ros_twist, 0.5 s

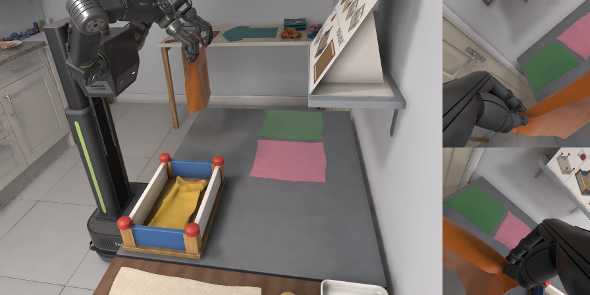R 453 -81 320, 0 0 -100, 100 -10 0, 0, tips 14 28 103, 18 40 105, 3 38 105, -10 38 102, -23 40 92. L 451 109 324, 0 0 -100, -99 -11 0, 0, tips 13 -33 105, 18 -43 106, 3 -44 105, -10 -39 102, -23 -40 92. Base. Camera 858 -1309 713, -22 83 -52, 97 21 -7

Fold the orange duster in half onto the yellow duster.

right_twist: {linear: {x: -0.001, y: -0.001, z: 0.000}, angular: {x: 0.00, y: 0.00, z: 0.00}}
right_gripper: {position: 0.000}
right_thumb: {thumb_x: 0.000, thumb_y: 0.000, thumb_z: 0.000}
right_index: {index_x: 0.000, index_y: 0.000, index_z: 0.000}
right_middle: {middle_x: 0.000, middle_y: 0.000, middle_z: 0.000}
right_ring: {ring_x: 0.000, ring_y: 0.000, ring_z: 0.000}
right_little: {little_x: 0.000, little_y: 0.000, little_z: 0.000}
left_twist: {linear: {x: 0.000, y: -0.001, z: 0.000}, angular: {x: 0.00, y: 0.00, z: 0.00}}
left_gripper: {position: 0.000}
left_thumb: {thumb_x: 0.000, thumb_y: 0.000, thumb_z: 0.000}
left_index: {index_x: 0.000, index_y: 0.000, index_z: 0.000}
left_middle: {middle_x: 0.000, middle_y: 0.000, middle_z: 0.000}
left_ring: {ring_x: 0.000, ring_y: 0.000, ring_z: 0.000}
left_little: {little_x: 0.000, little_y: 0.000, little_z: 0.000}
cmd_vel: {linear: {x: -0.002, y: -0.192}, angular: {z: 0.000}}
